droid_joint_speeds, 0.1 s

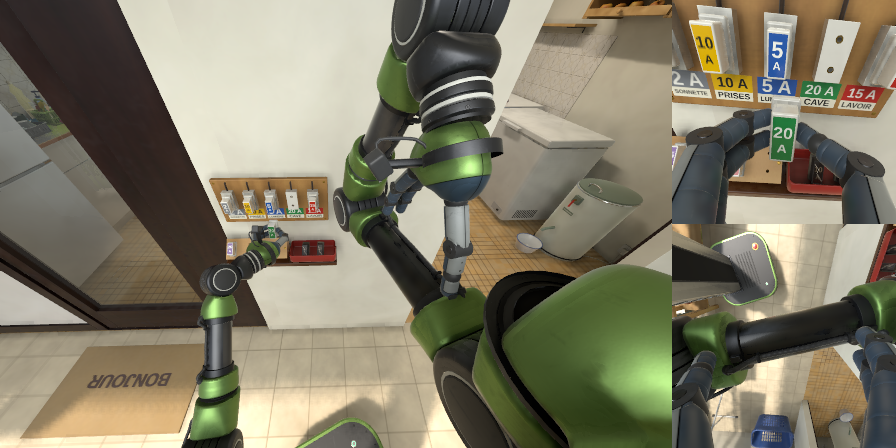R joints 4 78 131 -5 112 3, 258 -224 1312, 2 1 -100, 98 -19 1, 126, tips 0 -75 146, 12 74 147, -12 74 147. L joints -18 16 112 52 -64 59, 667 -65 1032, 89 -38 -23, -40 -92 0, 16, tips 0 16 144, 12 -16 146, -12 -16 146. Torso joints 514. Base. Camera 110 -35 1530, 68 -31 -67, -41 -91 0

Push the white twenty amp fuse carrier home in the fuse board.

[0.00, 0.00, 0.00, 0.00, 0.00, 0.00, 0.00, 0.000, 0.000, 0.000, 0.000, 0.000, 0.000, 0.000, 0.000, 0.000, -0.31, 0.09, -0.14, -0.03, 0.55, -0.30, 0.99, 0.000, 0.000, 0.000, 0.000, 0.000, 0.000, 0.000, 0.000, 0.000, 0.000, 0.000, 0.000, 0.00]
